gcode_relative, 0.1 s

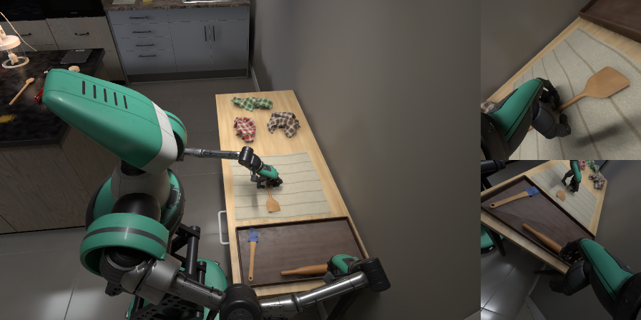R 585 -191 980, 1 -17 -99, -8 98 -17, 52, tips 15 14 124, 21 81 126, 4 80 125, -12 81 122, -28 83 109. L 434 287 862, -1 -1 -100, -99 -10 1, 20, tips 16 -22 107, 17 -72 108, 7 -44 74, -10 -40 66, -21 -40 59. Base. Camera 280 -543 1863, 2 71 -70, 100 -3 0

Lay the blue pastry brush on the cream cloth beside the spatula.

T2 G91 G1 X0.0 Y0.0 Z4.0 A0.0 B0.0 C0.0 S20.5
